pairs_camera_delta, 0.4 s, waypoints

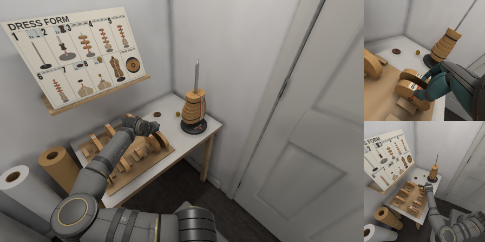R -149 59 830, -23 52 82, 74 -46 50, 16, tips 13 20 104, 13 59 105, 5 37 62. Base. Camera 718, 0 -74 -67

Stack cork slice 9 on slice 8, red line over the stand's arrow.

position x=+0 y=+9 z=+9 rotation rx=-0.4 ry=-0.4 rz=-0.2 grip=+1 thumb thumb_x=+0 thumb_y=+1 thumb_z=+0 index index_x=+0 index_y=+0 index_z=+0 middle middle_x=+0 middle_y=+0 middle_z=+0 | base forward=+0 left=+0 turn_left=+0.0
